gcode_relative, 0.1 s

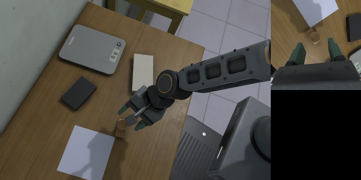R 478 199 105, 28 42 -86, 96 -11 26, 60. Camera 445 394 733, 10 -40 -91, -84 -53 14

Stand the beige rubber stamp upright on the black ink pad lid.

G91 G1 X3.8 Y6.1 Z-11.3
